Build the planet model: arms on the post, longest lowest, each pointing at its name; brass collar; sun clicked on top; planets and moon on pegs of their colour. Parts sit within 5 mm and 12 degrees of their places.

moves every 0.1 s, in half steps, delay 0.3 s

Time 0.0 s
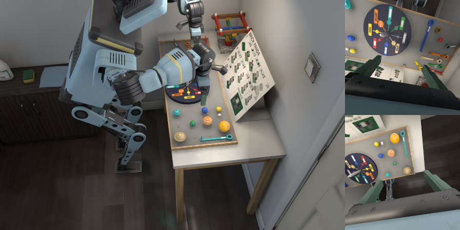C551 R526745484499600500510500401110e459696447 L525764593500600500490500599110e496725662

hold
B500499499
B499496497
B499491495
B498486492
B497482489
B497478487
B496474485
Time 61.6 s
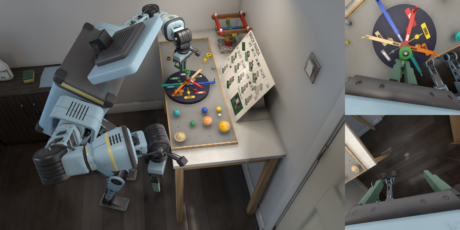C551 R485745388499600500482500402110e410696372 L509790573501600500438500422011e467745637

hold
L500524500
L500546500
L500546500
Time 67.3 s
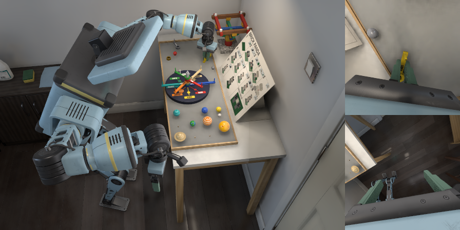C551 R485745388499600500482500402110e410696372 L546817628500600500413500549011e470752634

L500382500
L498390496500498500500
L489416476500494500500
L477444449500488502500
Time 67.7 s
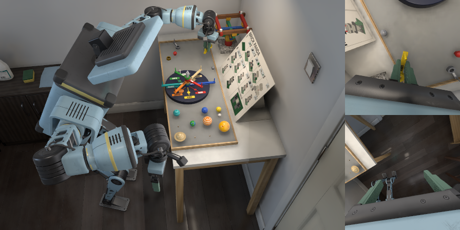C551 R485745388499600500482500402110e410696372 L546798628500600499413501549011e470748635

L466466421500480502500
L459480399500474500500e488492508
L453490389500472500500e494494504
L451496387498472502500e506498496
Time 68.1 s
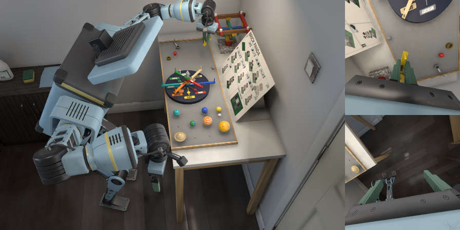C551 R485745388499600500482500402110e410696372 L543782620500600500409500542011e469743635

L451502387498472502500
L453504387498472500500
L451508387498472500500
L451510389498472502500
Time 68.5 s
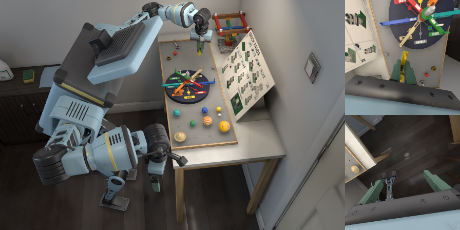C551 R485745388499600500482500402110e410696372 L532779596500600500403500523011e468742636

L455516395500472502500
L461520405500474502500e541506465
L472520431498482500500
L483516459498490500500
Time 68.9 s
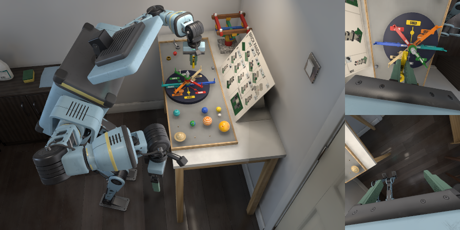C551 R485745388499600500482500402110e410696372 L521782569500600500400500499011e477744629

L491512482
L496508494500498500500
hold
hold
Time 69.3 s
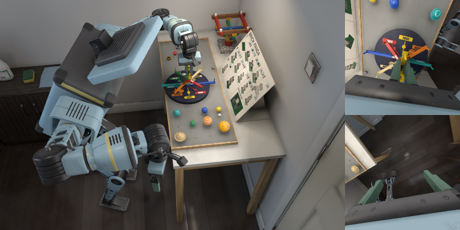C551 R485745388499600500482500402110e410696372 L516785558500600500401500490011e481746625

hold
L502502500
L502506502
L500508502
L500508502
L500510500
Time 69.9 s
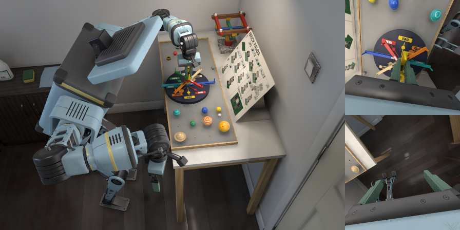C551 R485745388499600500482500402110e410696372 L516786558500600500401500489011e481746625

L500510500
L500510500
L500510500
L500510500
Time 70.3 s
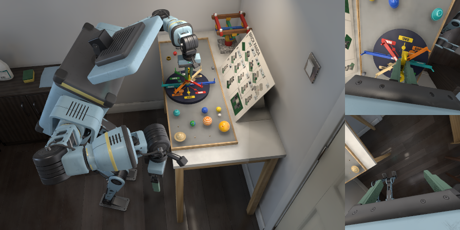C551 R485745388499600500482500402110e410696372 L516788558500600500401500489011e481746625

L500510500
L500508500
hold
hold
